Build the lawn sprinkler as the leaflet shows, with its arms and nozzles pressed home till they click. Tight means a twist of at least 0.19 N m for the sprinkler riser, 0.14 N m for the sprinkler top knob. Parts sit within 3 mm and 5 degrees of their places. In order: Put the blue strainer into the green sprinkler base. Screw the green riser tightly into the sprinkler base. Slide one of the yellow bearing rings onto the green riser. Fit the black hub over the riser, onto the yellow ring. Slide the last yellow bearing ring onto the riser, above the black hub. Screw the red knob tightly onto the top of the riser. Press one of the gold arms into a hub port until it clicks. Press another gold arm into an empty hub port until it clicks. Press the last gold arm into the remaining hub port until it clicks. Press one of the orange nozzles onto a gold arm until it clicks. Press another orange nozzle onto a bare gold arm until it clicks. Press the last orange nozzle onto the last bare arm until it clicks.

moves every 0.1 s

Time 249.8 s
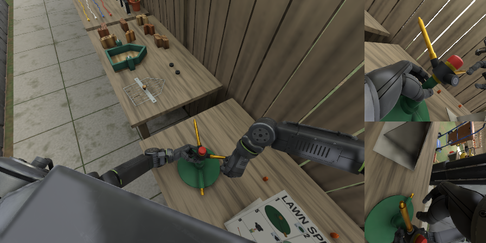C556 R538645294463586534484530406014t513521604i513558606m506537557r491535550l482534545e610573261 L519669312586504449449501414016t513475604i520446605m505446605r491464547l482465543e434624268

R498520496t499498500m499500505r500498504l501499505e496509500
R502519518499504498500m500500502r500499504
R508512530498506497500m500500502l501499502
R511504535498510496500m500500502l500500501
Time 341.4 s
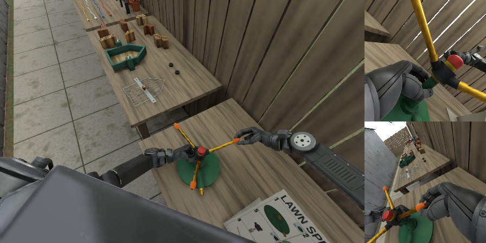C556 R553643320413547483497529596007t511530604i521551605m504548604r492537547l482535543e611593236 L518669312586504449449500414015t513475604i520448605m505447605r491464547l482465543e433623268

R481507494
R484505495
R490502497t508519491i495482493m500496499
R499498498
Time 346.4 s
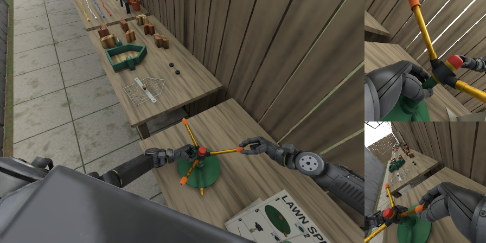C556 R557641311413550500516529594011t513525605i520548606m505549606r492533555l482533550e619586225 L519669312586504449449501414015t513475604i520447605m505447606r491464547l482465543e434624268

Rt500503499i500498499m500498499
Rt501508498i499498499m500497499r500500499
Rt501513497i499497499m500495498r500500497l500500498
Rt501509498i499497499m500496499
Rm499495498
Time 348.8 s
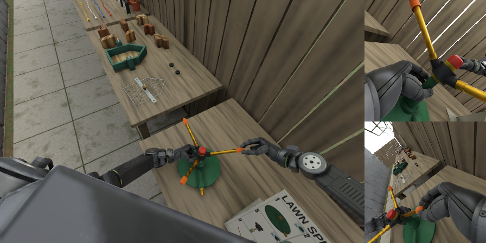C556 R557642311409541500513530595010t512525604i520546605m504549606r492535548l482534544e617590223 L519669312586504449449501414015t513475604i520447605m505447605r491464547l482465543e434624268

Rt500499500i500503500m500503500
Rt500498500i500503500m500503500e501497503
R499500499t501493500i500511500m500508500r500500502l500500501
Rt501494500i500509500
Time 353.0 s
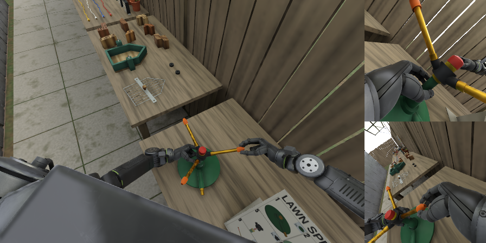C556 R557642310410544503518529594016t512525605i520553606m505554605r492534548l482534544e619587224 L519669312586504449449500414021t513478604i520444606m506444606r491464547l482465543e435624267

R520489498501499499500t500493500i500508500m500507500r500500503l501499502 L473498514t500512500i500489500m500489500
R528485498m500505500r500499503l500499504 L465498519i500489500m500489500r500502505l500501503
R535481498t501497500r499500505 L458498524r500501504l501503504
R539479498l500500502 L455498526l501502505
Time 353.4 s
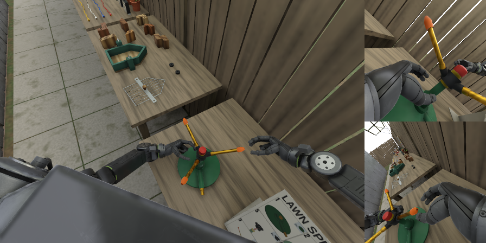C556 R566637310411545503517528594029t512518605i520560606m505560605r492533552l482532547e621584220 L508668319586504449449500414043t513489604i520433606m506433606r491466551l482466545e431622271

R536481498l500500501 L458497524t500501500m500499499r500500502l500500503
R530484498r500500502l501500501 L465497520l500500502
R518489499l500500501 L477498512r500500502
Rl500500501 Ll501500501
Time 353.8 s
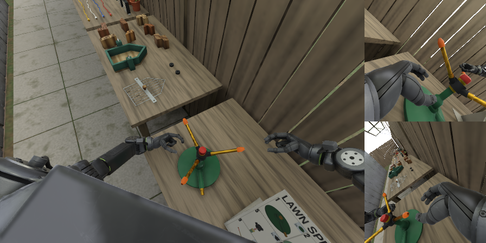C556 R577631310411545503517528594030t513518605i520561606m505560605r492534555l482533549e622581217 L495667326586504449449500414045t513490604i520432606m506432605r491466553l482467549e429620276

Ri500499500l500500501 Lr500500502l501500501
Lr500500502
Ll500500501
hold
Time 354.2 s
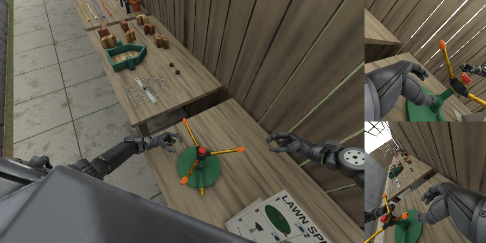C556 R578631310411545503517528594029t513518605i520560606m505560605r492534555l482532550e623581217 L494667327586504449449500414045t513490604i520432606m506432605r491466555l482467550e429620276

hold
hold
hold
hold
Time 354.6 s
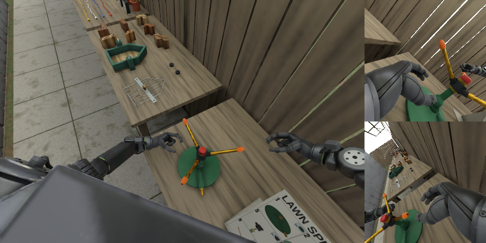C556 R577631310411545503517528594029t513518605i520560606m505560605r492534555l482532550e622581217 L494667326586504449449500414045t513490604i520432606m506432605r491466555l482467550e429620276

done
